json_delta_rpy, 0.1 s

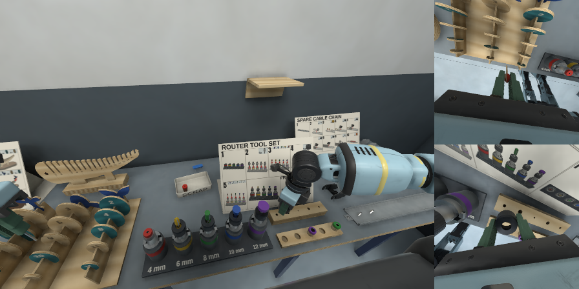R 357 -317 106, 1 0 -100, 58 -81 0, 41. L 329 387 274, 0 1 -100, -1 -100 -1, 10. Base. Head -10 36. Camera 105 -16 604, 80 -15 -58, -18 -98 0

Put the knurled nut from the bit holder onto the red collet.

{"right": {"position": {"x": 0.0, "y": 1.6, "z": 21.7}, "rotation": {"roll": 0.0, "pitch": 0.0, "yaw": 0.9}, "grip": 0.28}, "left": {"grip": 0.00}}
